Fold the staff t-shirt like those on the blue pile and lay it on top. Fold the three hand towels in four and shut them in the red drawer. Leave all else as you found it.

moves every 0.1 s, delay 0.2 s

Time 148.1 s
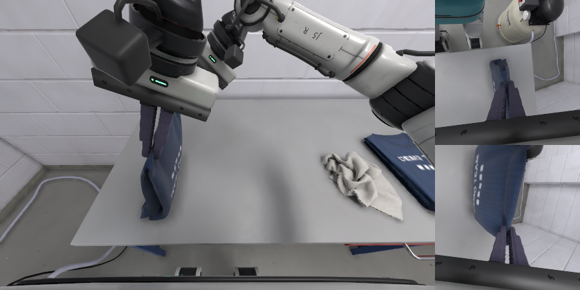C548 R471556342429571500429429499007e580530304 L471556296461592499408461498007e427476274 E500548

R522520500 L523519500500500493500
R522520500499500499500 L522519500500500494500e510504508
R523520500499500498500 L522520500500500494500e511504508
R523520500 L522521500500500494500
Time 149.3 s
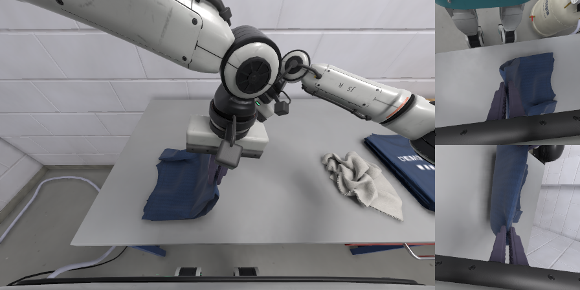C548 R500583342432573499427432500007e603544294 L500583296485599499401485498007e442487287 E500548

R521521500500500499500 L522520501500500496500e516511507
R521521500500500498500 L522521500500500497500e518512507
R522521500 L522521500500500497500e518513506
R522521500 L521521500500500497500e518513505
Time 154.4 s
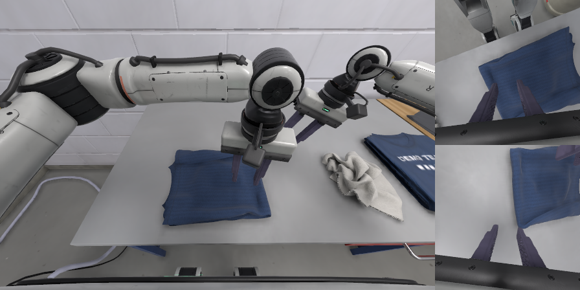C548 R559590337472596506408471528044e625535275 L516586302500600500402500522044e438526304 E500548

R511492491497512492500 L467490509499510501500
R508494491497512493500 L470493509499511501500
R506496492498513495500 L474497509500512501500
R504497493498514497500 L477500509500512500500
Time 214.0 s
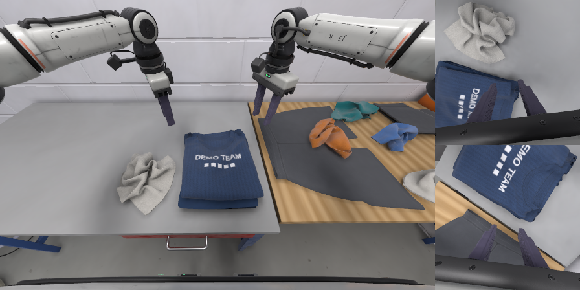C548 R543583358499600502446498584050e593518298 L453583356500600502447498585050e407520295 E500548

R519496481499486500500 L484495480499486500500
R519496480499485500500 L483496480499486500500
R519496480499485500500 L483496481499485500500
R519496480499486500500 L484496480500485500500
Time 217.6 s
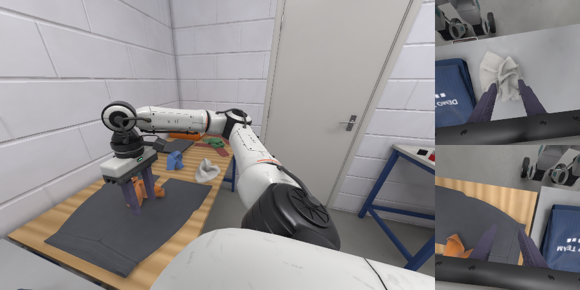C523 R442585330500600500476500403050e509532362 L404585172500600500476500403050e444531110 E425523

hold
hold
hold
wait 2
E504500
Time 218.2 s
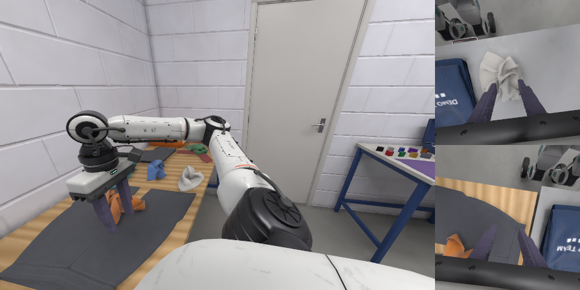C522 R435586325500600500484500401050e498533362 L409586164500600500484500401050e454531106 E420522

E517500
E536500
E560500
E583500
E606500
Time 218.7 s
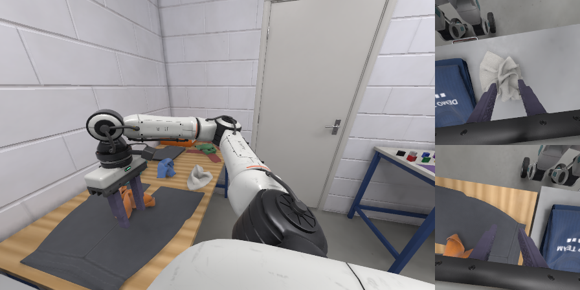C522 R448586333500600500472500404050e516533362 L401586177500600500471500404050e438531113 E427522

E626500
E643500
E657500
E668500
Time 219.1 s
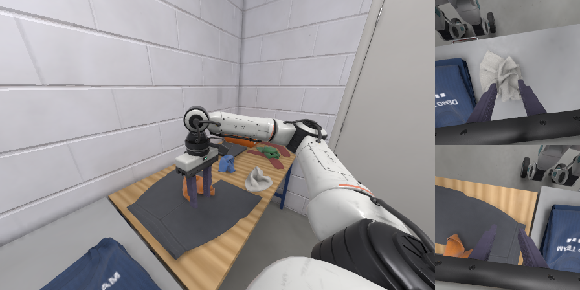C522 R506586346500600500428500431050e579533337 L388586234500600500428500431050e389531160 E457522

E676500
E680500
E681500
E677500
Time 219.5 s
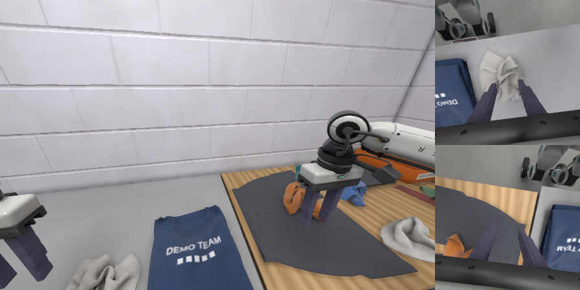C522 R576586319500600500401500489050e629533267 L415586302500600500401500489050e370531243 E495522

E669500
E658500
E644500
E627500
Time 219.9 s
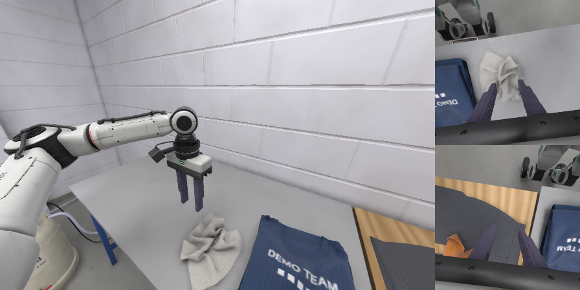C522 R618586241500600500421500562050e620533167 L491586342500600500421500562050e417531331 E539522

E606500
E584500
E560500
E535500
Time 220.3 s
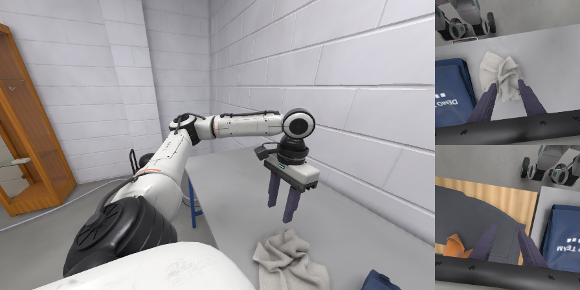C522 R607586179500600500465500594050e570533115 L551586331500600500465500594050e483531360 E571522

hold
hold
hold
hold
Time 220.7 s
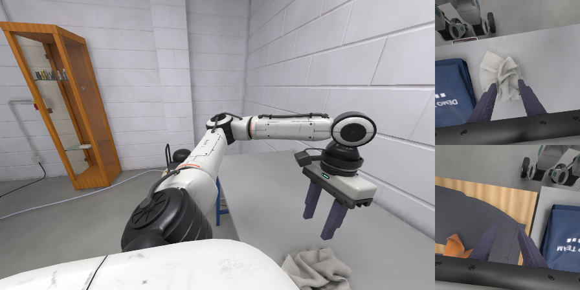C522 R598586162500600500481500598050e551533105 L567586322500600500481500598050e505531361 E580522

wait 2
E499500
E488504
E464512
E433522
E401532
E375541
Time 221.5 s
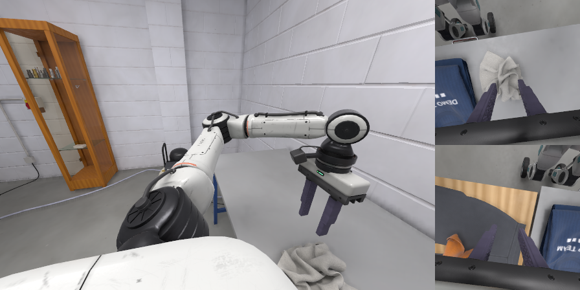C523 R601586167500600500476500597050e557532108 L562585325500600500476500597050e498531362 E577523

E357547
E347550
E347549
E358546
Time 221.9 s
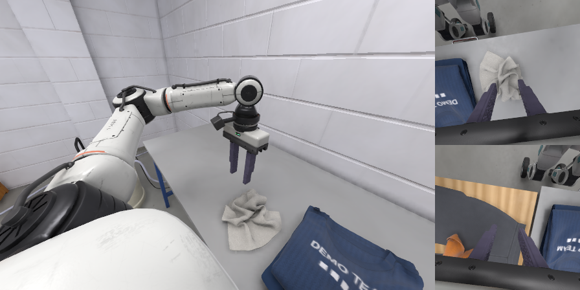C534 R619582233500600500427500568050e614529159 L500582344500600500427500568050e426527339 E544534

E377540
E405531
E438520
hold
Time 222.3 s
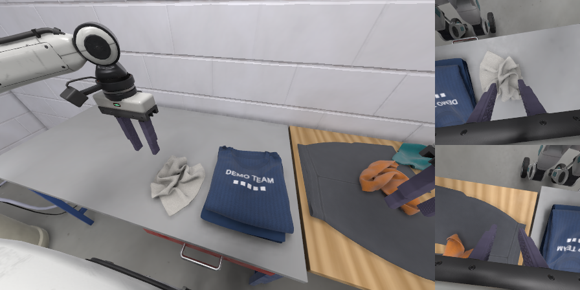C544 R600578295500600500402500520050e635525230 L441578328500600500402500520050e380523285 E512544

hold
hold
hold
hold
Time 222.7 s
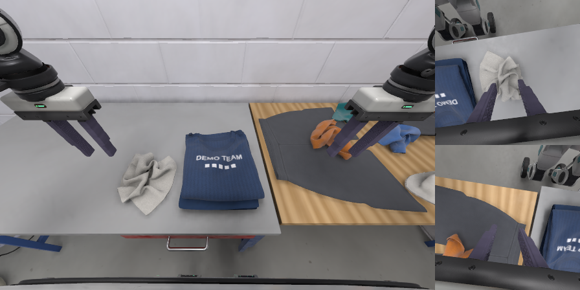C548 R585577315500600500400500499050e632524259 L422577313500600500400500499050e372522259 E500548

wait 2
B495500500
B484500500
B474500500
B474500500
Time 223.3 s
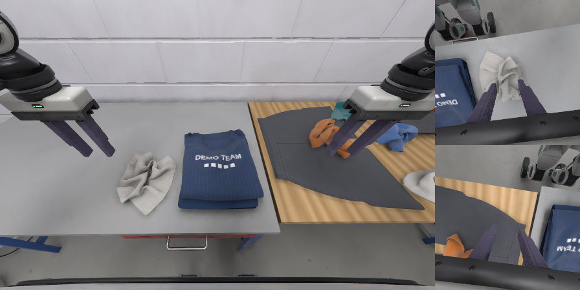C548 R584577316500600500400500498050e632524259 L422577313500600500400500498050e372522258 E500548

B485500500
B496500497
B499500491
B496500484
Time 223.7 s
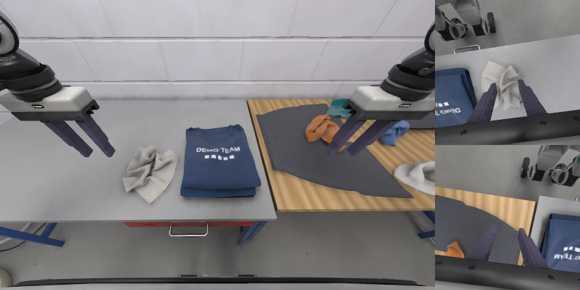C548 R584577316500600501400500498050e632524261 L422577313500600500400500498050e372522260 E500548

B492500476
B489500469
R501500500 B487501463
L501500500 B485501457
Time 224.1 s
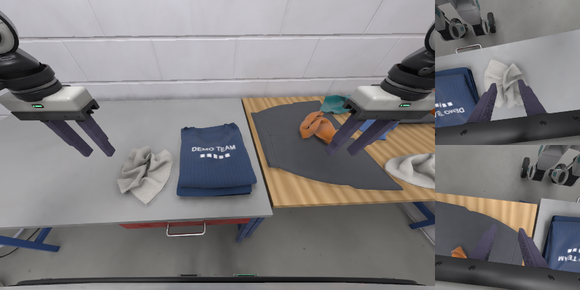C548 R584577316500600500400500498050e632524260 L422577313500600500400500498050e372522259 E500548

B483501450
L501500500 B481501444
B479501439
R500500499 B478501435
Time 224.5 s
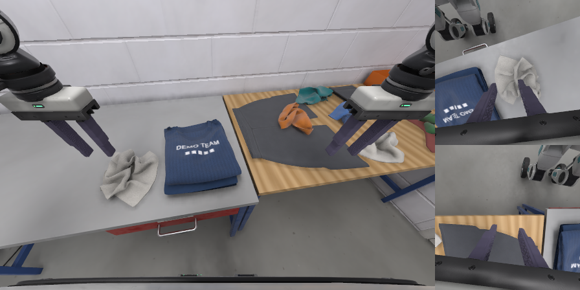C548 R584577316500600500400500498050e632524259 L422577313500600500400500498050e372522259 E500548

B476501430
B475502426
B474502424
R500500500 L500500500 B473502422
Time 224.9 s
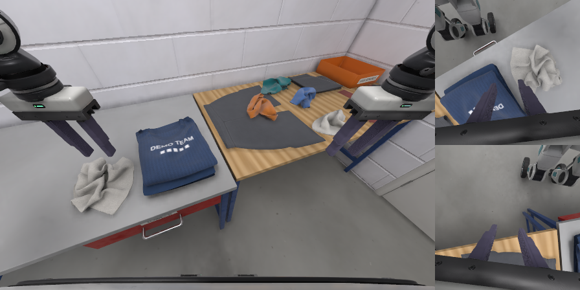C548 R584577315500600500400500498050e633524259 L422577313500600500400500498050e372522259 E500548

B473502419
B473502418
B472502418
B472502418
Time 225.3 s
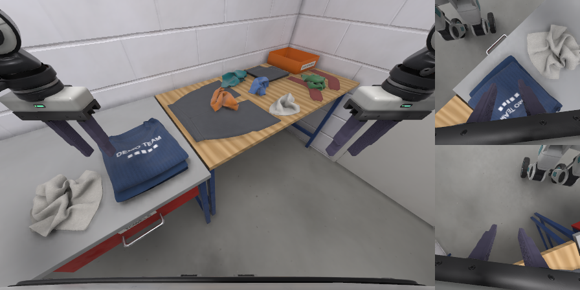C548 R585577316500600500400500498050e632524259 L422577313500600500400500498050e372522259 E500548

B472502418
B473502420
R500500500 B474502423
B475502425
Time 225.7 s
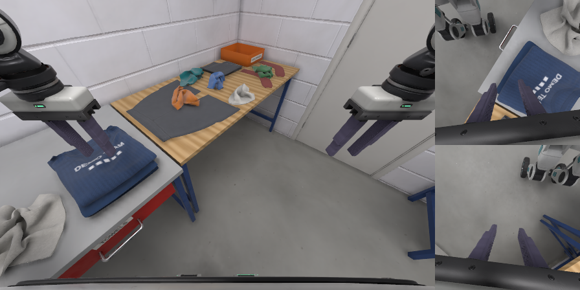C548 R585577316499600500400499498050e632524259 L422577313500600500400500498050e372522259 E500548

B476502428
B477501432
B478501437
B480501442
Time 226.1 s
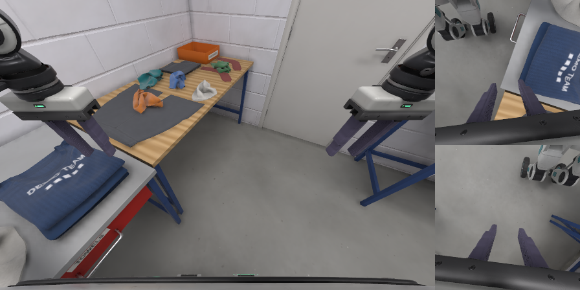C548 R585577315499600500400499498050e634524254 L422577313500600500400500498050e373522261 E500548

L499500500 B482501448
B484501454
R499500501 B487501460
B489500466
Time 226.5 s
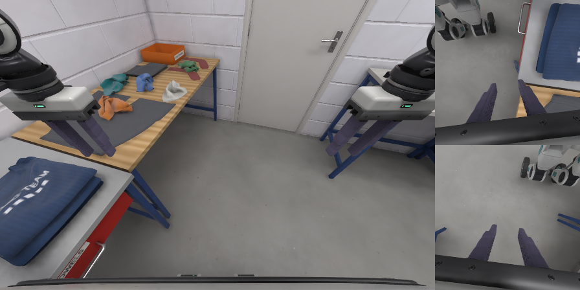C548 R585577316499600500400499498050e632524259 L422577313500600500400500498050e372522259 E500548

B491500473
L500500500 B493500480
L499500499 B496500488
R499500501
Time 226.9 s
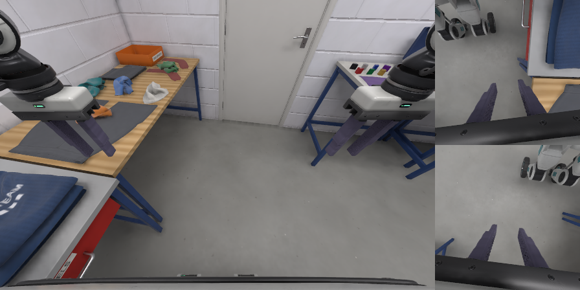C548 R584577316500600500400500498050e632524259 L422577313500600500400500498050e372522259 E500548

B499500502
B496500509
B493500517
B491500525
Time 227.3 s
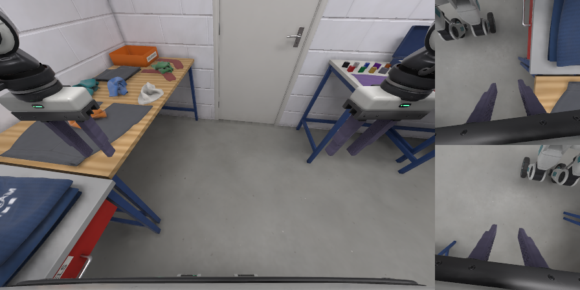C548 R584577316500600500400500498050e632524259 L422577313500600500400500498050e372522258 E500548

R499500500 L499500499 B489500532
B486499539
B483499545
B481499551
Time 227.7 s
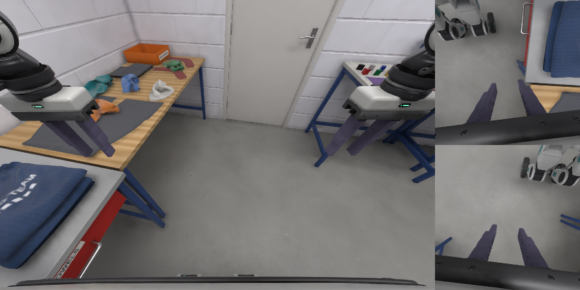C548 R584577316500600500400500498050e631524261 L422577313500600500400500498050e371522255 E500548

R499499500 B480499557
L499500500 B478499563
B476499567
B475498571
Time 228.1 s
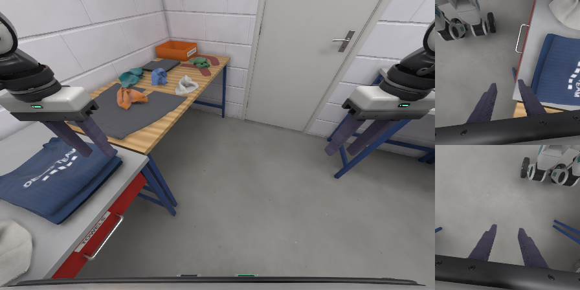C548 R584577316500600500400500498050e632524260 L422577313500600500400500498050e372522258 E500548

R500500500 B474498574
B472498577
B471498580
B471498582
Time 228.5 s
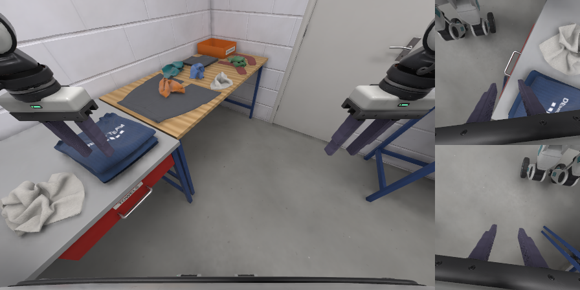C548 R584577316500600500400500498050e631524262 L421577313500600500400500498050e370522252 E500548

L500500499 B471498582
B471497582
B471497582
B471498581
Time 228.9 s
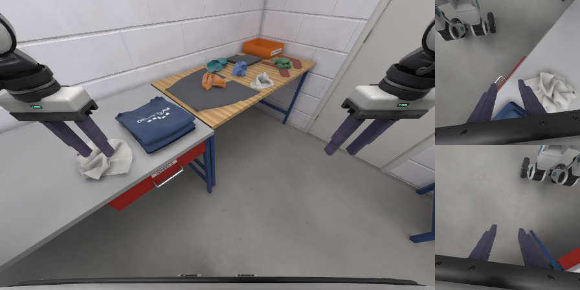C548 R584577316500600500400500498050e632524260 L421577313500600500400500498050e372522258 E500548

B472498579
B473498576
B474498573
B475499569
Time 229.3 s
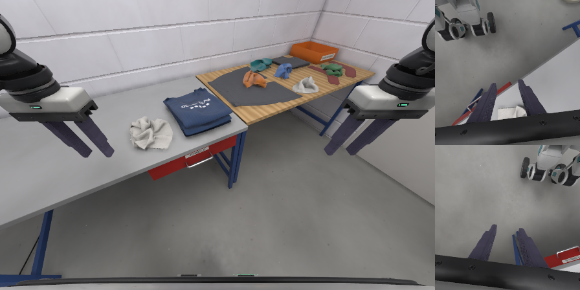C548 R584577316500600500400500498050e632524260 L421577313500600500400500498050e372523258 E500548

B477499565
L500500501 B479499560
B481499555
R501500500 B483499549
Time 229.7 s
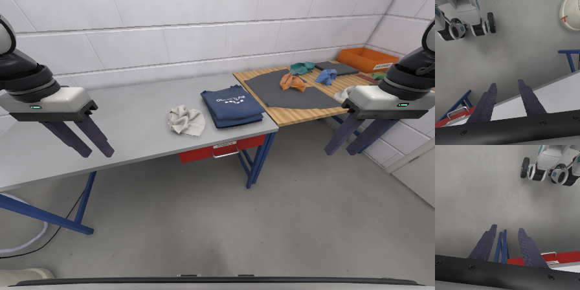C548 R584577316500600500400500498050e632524260 L421577313500600500400500498050e372523258 E500548

L501500500 B485499542
B487500535
B489500529
B492500522
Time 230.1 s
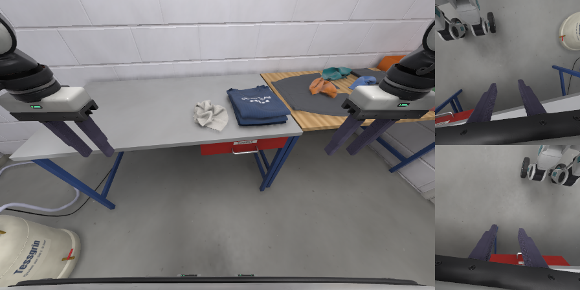C548 R584577316500600500400500498050e632524260 L421577313500600500400500498050e372522258 E500548

R501500500 B495500514
R502501499 L501500501 B498500506
hold
R500500500
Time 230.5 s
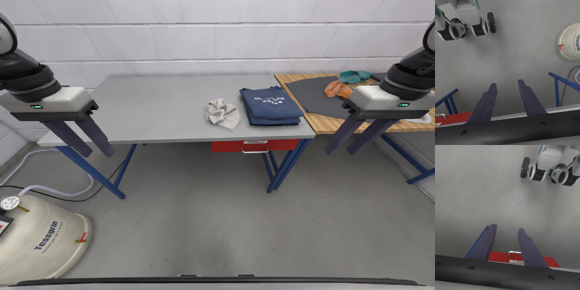C548 R584577316500600500400500498050e632524260 L422577313500600500400500498050e372522258 E500548

hold
hold
hold
R498502503501502500500
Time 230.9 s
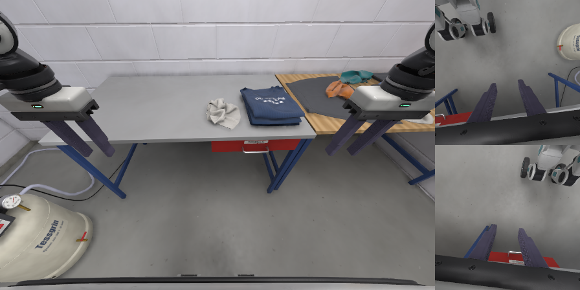C548 R584577316500600500400500498050e632524260 L422577313500600500400500498050e372522258 E500548

R496504507501505501497
R493506511501508501500
R491508514502510501500
R490510516503512502500
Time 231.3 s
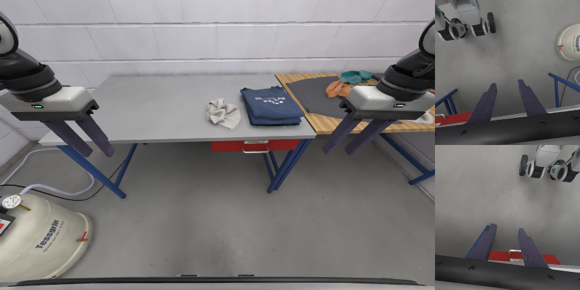C548 R582579319499600501400499505047e631524262 L422577313500600500400500498050e372522258 E500548

R490512518504514502500
R489514519504514502500
R489514519504514502496
R489515519504514502500
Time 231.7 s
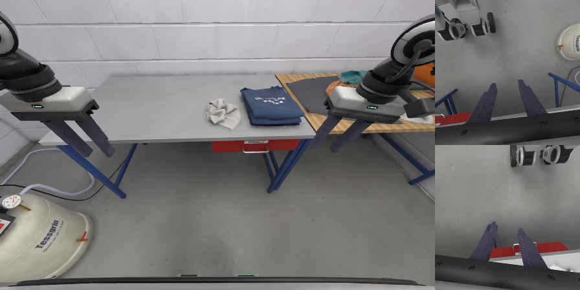C548 R578583325497600506403496522047e630524265 L422577313500600500400500498050e372522258 E500548

R490516519504514502500
R490517519503514502500
R489517519504514502497
R490518518504514502500
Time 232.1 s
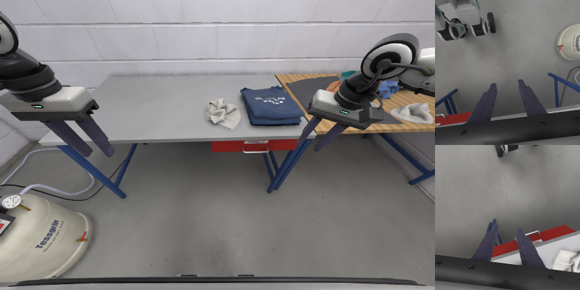C548 R573591335496599512411491545043e626526271 L422577313500600500400500498050e372522258 E500548

R490518518504514503500e493502510
R490519518504514503500
R491519519504514502496
R491520519504514502500
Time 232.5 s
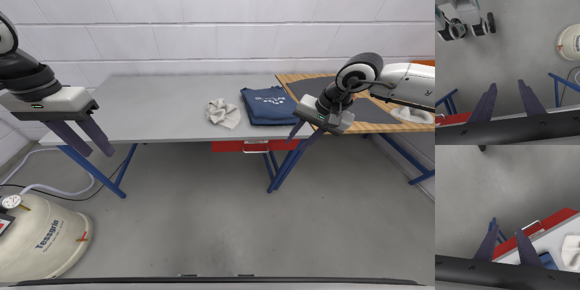C548 R568599343496598518423486563040e623528276 L422577313500600500400500498050e372522258 E500548

R491521518504514502500
R491521518503514502500
R491521518503514502500
R491522518504513503500
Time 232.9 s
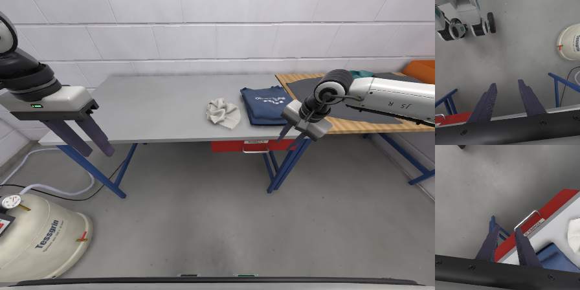C548 R565607350498597523437481575036e619530281 L422577313500600500400500498050e372522258 E500548

R491522518505513504500
R492523519505513505500
R491525519505513505500
R491527518505513505500
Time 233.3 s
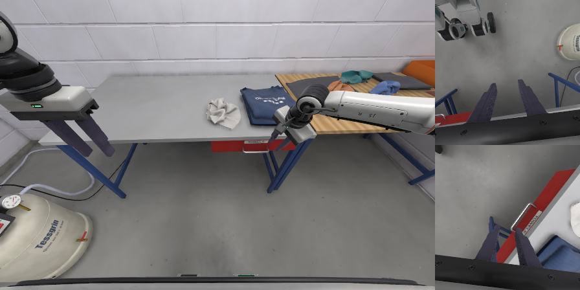C548 R561617358498596528455474585036e614535286 L422577313500600500400500498050e372522258 E500548

R491529518505513505500
R492530518505512505500
R493529517505512505500
R494526515505511504500
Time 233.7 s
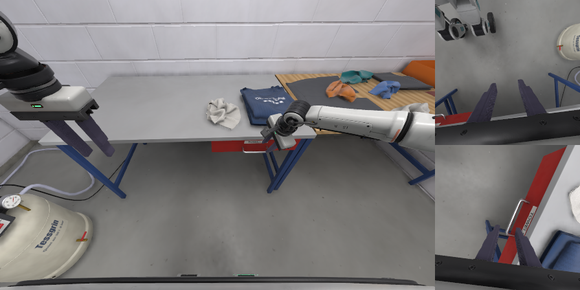C548 R557629366497594535475465591036e609542290 L422577313500600500400500498050e372522258 E500548

R494523513504510503500e487512506
R495517510503507503500
R497512507502505502500
R499506503
